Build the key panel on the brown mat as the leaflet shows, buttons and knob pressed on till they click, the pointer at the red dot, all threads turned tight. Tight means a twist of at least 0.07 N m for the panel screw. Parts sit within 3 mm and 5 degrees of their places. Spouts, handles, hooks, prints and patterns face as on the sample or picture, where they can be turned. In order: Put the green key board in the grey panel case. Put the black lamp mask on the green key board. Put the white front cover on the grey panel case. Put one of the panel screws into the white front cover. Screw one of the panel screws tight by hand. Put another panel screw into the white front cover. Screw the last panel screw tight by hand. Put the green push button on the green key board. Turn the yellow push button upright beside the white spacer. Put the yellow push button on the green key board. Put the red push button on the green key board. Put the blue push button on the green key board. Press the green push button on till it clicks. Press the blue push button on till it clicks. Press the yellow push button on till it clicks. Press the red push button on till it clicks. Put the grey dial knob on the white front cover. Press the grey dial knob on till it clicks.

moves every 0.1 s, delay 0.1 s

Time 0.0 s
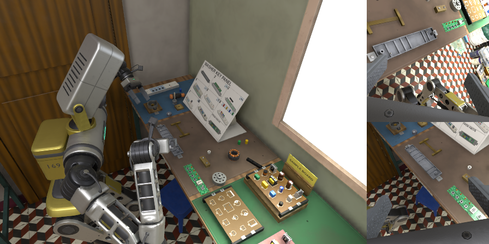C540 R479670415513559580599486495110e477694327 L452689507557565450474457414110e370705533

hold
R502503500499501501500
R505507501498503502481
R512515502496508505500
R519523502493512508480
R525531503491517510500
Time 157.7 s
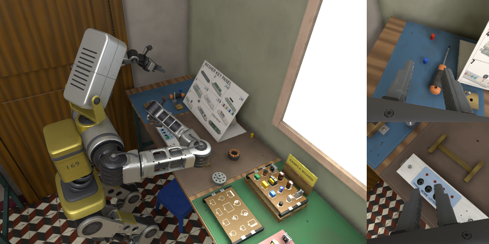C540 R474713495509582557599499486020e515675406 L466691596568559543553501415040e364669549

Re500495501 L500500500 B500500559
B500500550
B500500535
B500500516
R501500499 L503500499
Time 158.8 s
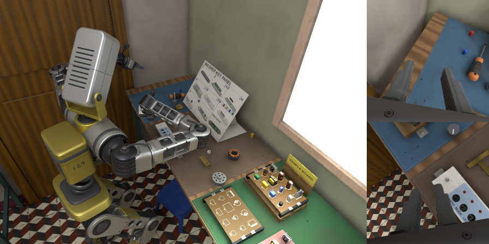C540 R461713506499582558600499503020e517674427 L436691604560559554567501426040e341669538

R536495491503506498507
R545495489503507498500
R551497487504508498510
R554498486505509498500
R555499486505509499503
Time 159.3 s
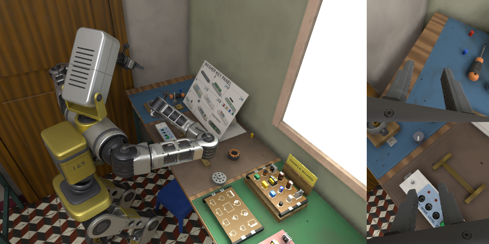C540 R481710501508578561600496492030e523674412 L435691604560559554567501426040e341669538

R555500487505508499500e507501457
R555502487505508498503e504499461
R554502487505508498500
R554503487505508498503
R554504487506508499500
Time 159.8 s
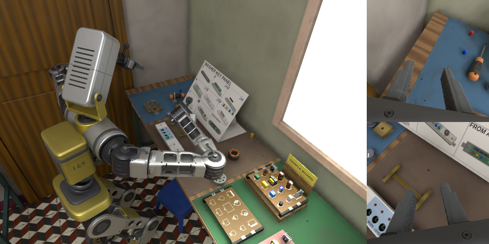C540 R510711493520572566597495477036e526675390 L435691604560559554567501426040e341669538

R554505486506508499500
R554506486507508499500
R554507486507508498500e496501477
R554508487507507498500
R553508487507507499500
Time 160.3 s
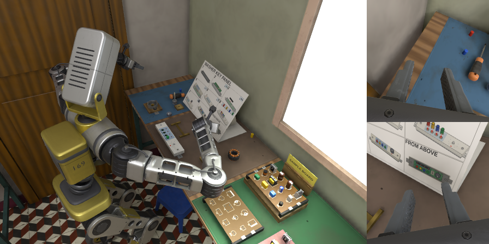C540 R539714486531564570593496462039e524677375 L435691604560559554567501426040e341669538

R552511487506507499500
R551511489506506499500
R550511496505505499500
R548511503504504499500
R546509512e505500526
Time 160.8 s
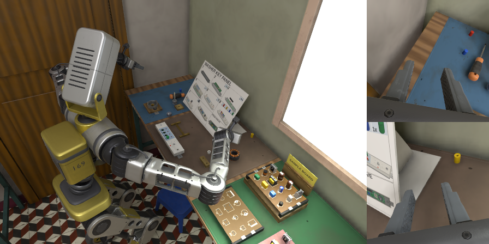C540 R567719480541555573588499452039e523680372 L435691604560559554567501426040e341669538

R544508518501501500500e506498536
R540506523
R534508525
R524509524
R515511521
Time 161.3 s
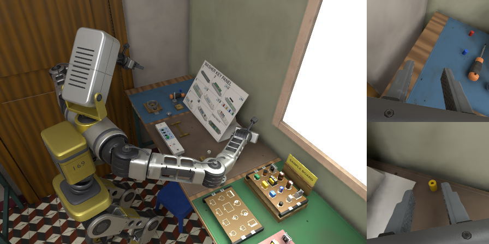C540 R589724489542553573587500450039e525681390 L436691604560559554567501426040e341669538

R507509516
R502507511
hold
hold
hold
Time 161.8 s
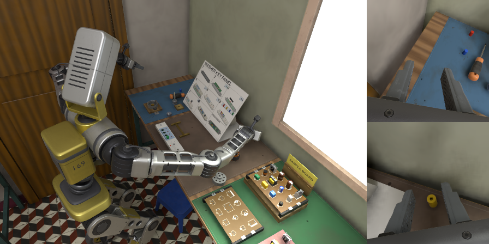C540 R593728496542553573587500450039e524685402 L435691604560559554567501426040e341669538

R500503501500500500497
R501508501
R501513501500500500497
R501515500
R500515500500500500497
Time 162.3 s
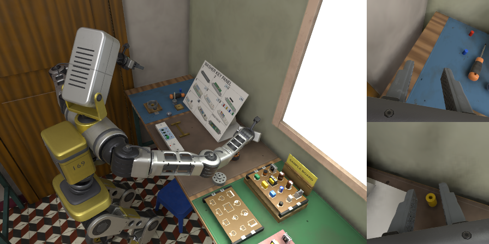C540 R594731496542553573587500450033e523687403 L435691604560559554567501426040e341669538

R500512500
R500508500500500500497
R500505501
hold
hold
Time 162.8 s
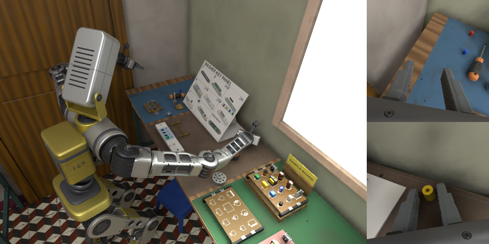C540 R594736496542553573587500450027e522690406 L435691604560559554567501426040e341669538

hold
R500500500500500500497
hold
R500500500500500500497
hold
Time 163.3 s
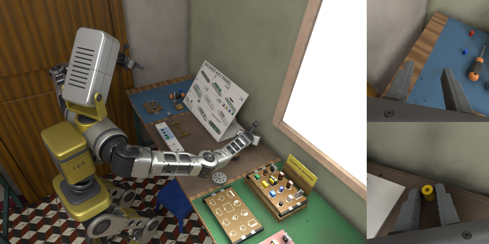C540 R594737496542553573587500450024e521691406 L435691604560559554567501426040e341669538

R500500500500500500497
hold
R500500499500500500497
hold
R500500500500500500497
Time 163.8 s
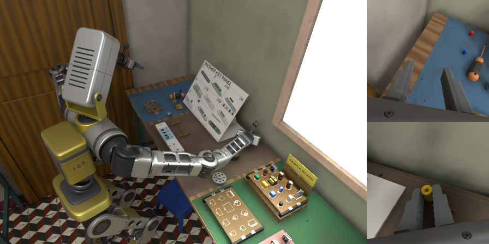C540 R594736496542553573587500450015e521690406 L435691604560559554567501426040e341669538

hold
R500500500500500500497
hold
hold
R500497500
R500494500
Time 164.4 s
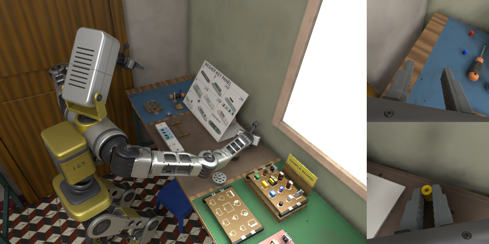C540 R594737496542553573587500450014e521690405 L435691604560559554567501426040e341669538

R498486500
R494479498
R487472495
R478469491
R467469487
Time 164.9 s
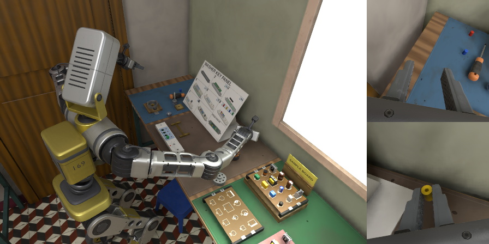C540 R590726495542553573587500450014e524684399 L436691604560559554567501426040e341669538

R459471485
R454473484
R452475483
R451478483499500500500
R451480483498500500500
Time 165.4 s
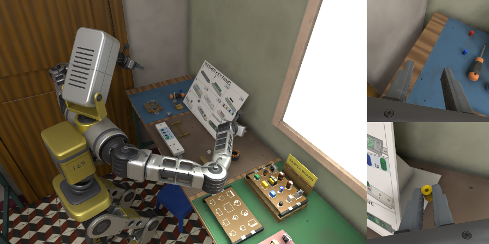C540 R567711487543553573587499450014e525675379 L436691604560559554567501426040e341669538

R450481483498499499500e495493477
R450483483497499498500e496490482
R449485483495498498500
R448487484494498498500
R448488485492497496500
